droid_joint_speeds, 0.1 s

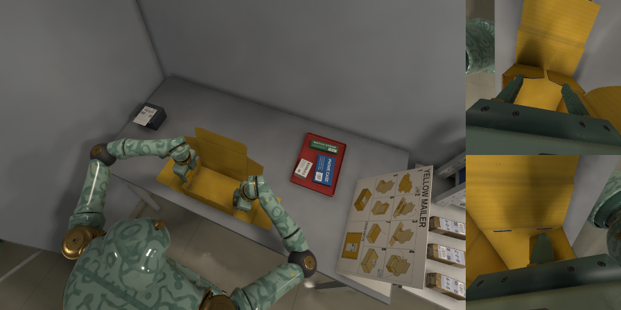R joints 89 38 -65 104 -121 111 102, 516 -114 40, -15 35 -93, -96 -27 5, 0. L joints 114 33 -87 101 -124 116 122, 546 129 87, 2 -1 -100, 100 3 2, 77. Torso joints 145. Base. Camera 213 -281 1029, 45 25 -86, 43 -90 -4

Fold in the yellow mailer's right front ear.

[-0.01, -0.30, -0.06, 0.11, -0.09, -0.01, 0.27, 1.00, 0.00, 0.00, 0.00, 0.00, 0.00, 0.00, 0.00, 0.30, 0.000, 0.000, 0.000, 0.00]
